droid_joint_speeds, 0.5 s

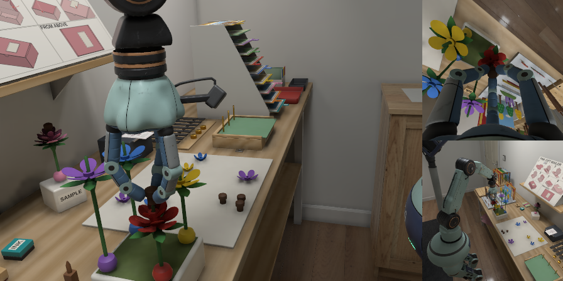R joints -35 25 95 -6 51 -56, 425 294 1007, 4 2 -100, -7 100 1, 15, tips 0 -16 146, 13 8 146, -14 8 146. Torso joints 284. Base. Camera 191 677 1236, 34 -87 -36, -94 -33 -7

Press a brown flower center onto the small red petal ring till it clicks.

[0.00, 0.03, 0.02, 0.00, -0.05, 0.00, 1.00, 0.000, 0.000, 0.000, 0.000, 0.000, 0.000, 0.000, 0.000, 0.000, 0.000, 0.000, 0.000, 0.000]
